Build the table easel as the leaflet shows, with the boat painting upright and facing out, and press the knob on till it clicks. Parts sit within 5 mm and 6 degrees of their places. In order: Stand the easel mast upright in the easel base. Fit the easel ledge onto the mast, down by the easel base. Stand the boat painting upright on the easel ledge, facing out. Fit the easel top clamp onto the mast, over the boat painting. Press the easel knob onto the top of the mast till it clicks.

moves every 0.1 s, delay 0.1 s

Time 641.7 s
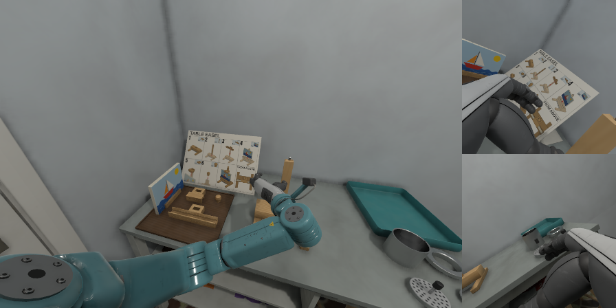C527 R603611241449527582583491555096t515488623i521606624m504606625e551608146 L532576364547533582587501450079t515500624i521406626m504406625e473602307 E538526

L460476511491515506500e475507501
L460482509491516506500
L460486508491516506500
L460490507492516505500
L462495505492517505500
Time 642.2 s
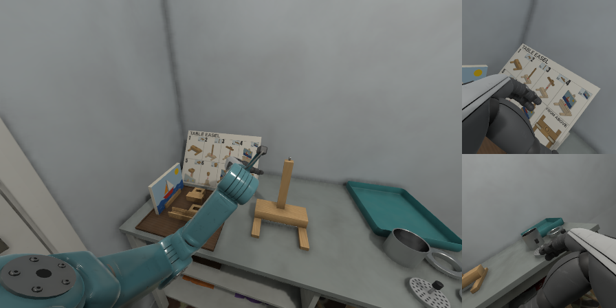C527 R603611241449527582583491555096t515488623i521606624m504606625e551608146 L512568368563550559569499427084t515503624i521404626m504404625e457603310 E538526

L463501504493518505500e456496505
L463505503494518505500e451496501
L463510501494518504500e453499493
L465514500495518504500
L466520500496518504500
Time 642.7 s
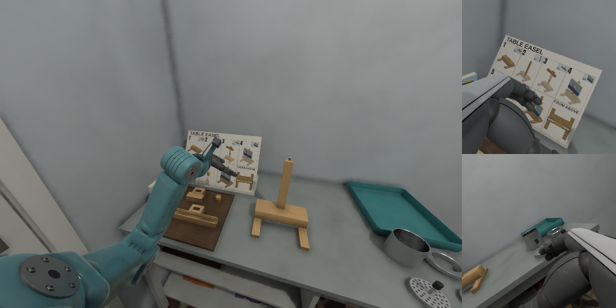C527 R603611241449527582583491555096t515488623i521606624m504606625e551608146 L493571368573561530542495409084t515503624i521404626m504404625e434602308 E538526

L467524501497519504500
L468528501498519504500
L469532501499519505500
L470537501500518505500
L472540502501518505500
